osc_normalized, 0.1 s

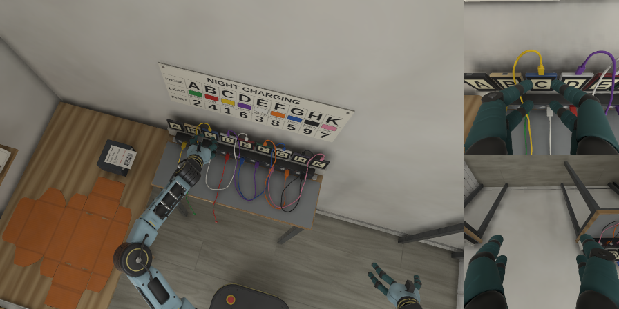R 391 -349 1056, 57 0 -82, 0 100 0, 112, tips 19 -66 131, 19 66 131, -19 66 131, -19 -66 131. L 687 373 997, 80 1 -60, 0 -100 -2, 26, tips 19 21 131, 19 -21 131, -19 -21 131, -19 21 131. Base. Camera 249 139 2227, 32 10 -94, 28 -96 0

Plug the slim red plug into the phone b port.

[-0.002, 0.002, 0.002, 0.000, 0.000, 0.000, -1.00, 0.000, 0.000, 0.000, 0.000, 0.000, 0.000, 0.000, 0.000, 0.000, 0.000, 0.000, 0.000, -0.128, -0.018, 0.011, -0.002, 0.034, 0.001, 0.53, 0.000, 0.000, 0.000, 0.000, 0.000, 0.000, 0.000, 0.000, 0.000, 0.000, 0.000, 0.000, 0.000, 0.000, 0.000]
